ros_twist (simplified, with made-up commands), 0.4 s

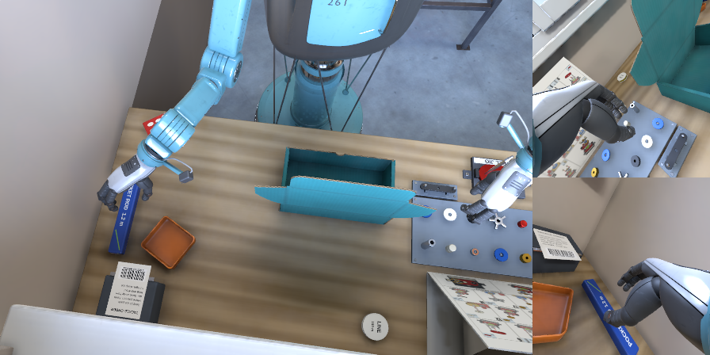R 500 -561 102, 24 -24 -94, 28 -91 30, 55, tips 15 12 124, 21 82 125, 4 82 125. L 602 189 162, -10 -7 -99, -81 59 4, 28, tips 15 -25 124, 21 -68 125, 4 -68 125. Base. Camera 785 -275 969, -33 4 -94, 11 99 0

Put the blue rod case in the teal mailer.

right_twist: {linear: {x: 0.002, y: -0.053, z: -0.018}, angular: {x: 0.21, y: -0.11, z: -0.68}}
right_gripper: {position: 0.055}
right_thumb: {thumb_x: 0.000, thumb_y: 0.000, thumb_z: 0.000}
right_index: {index_x: 0.000, index_y: 0.000, index_z: 0.000}
right_middle: {middle_x: 0.000, middle_y: 0.000, middle_z: 0.000}
left_twist: {linear: {x: 0.000, y: 0.000, z: 0.000}, angular: {x: 0.00, y: 0.00, z: 0.00}}
left_gripper: {position: 0.028}
left_thumb: {thumb_x: 0.000, thumb_y: 0.000, thumb_z: 0.000}
left_index: {index_x: 0.000, index_y: 0.000, index_z: 0.000}
left_middle: {middle_x: 0.000, middle_y: 0.000, middle_z: 0.000}
cmd_vel: {linear: {x: 0.000, y: 0.000}, angular: {z: 0.000}}
